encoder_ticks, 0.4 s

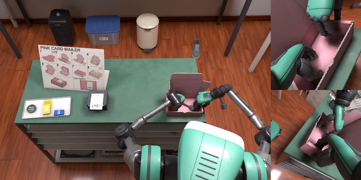R joints 68 36 -64 79 98 -72 -62, 528 -96 872, 3 0 -100, -6 100 0, 6, tips 16 36 123, 23 57 123, 6 57 122, -11 44 54, -22 41 50. L joints 56 29 -58 99 41 -76 30, 523 40 860, -9 5 -99, -89 44 10, 42, tips 15 -19 124, 21 -77 125, 4 -75 125, -12 -76 121, -27 -78 109. Torso joints 253. Base. Camera -267 216 2237, 55 6 -83, 8 -100 -2
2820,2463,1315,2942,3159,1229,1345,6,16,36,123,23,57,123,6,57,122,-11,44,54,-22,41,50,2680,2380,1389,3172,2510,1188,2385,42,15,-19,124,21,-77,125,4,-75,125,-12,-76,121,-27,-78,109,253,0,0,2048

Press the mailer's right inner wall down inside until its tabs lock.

2808,2446,1307,2906,3161,1230,1329,0,17,49,119,23,57,123,6,58,122,-11,44,55,-21,41,51,2681,2370,1381,3147,2519,1183,2373,43,15,-19,125,23,-77,126,4,-75,125,-12,-76,121,-27,-78,109,252,0,0,2048
